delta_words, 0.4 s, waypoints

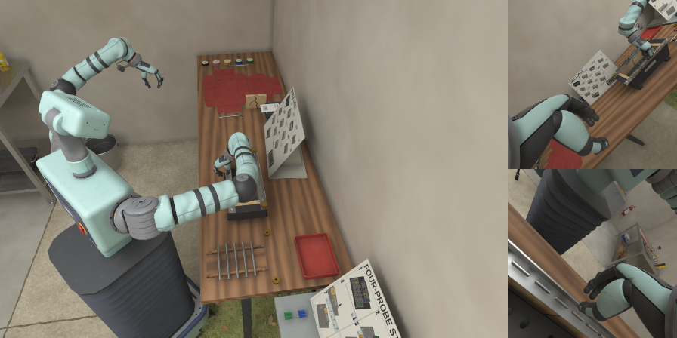R -130 1006 954, 12 98 15, -99 12 1, 13, tips 13 26 104, 20 52 105, 5 52 105. L -449 757 1260, 0 100 0, -99 0 -13, 28, tips 13 -19 105, 20 -60 106, 6 -60 105. Base. Camera 2026, 0 72 70, 100 0 0

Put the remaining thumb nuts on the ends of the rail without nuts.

R up 31 tipnear 9 cw 1 tipleft 7 open 27t500487500i500514500m500514500 L right 0 open 1t500500500m500500500 B500500500
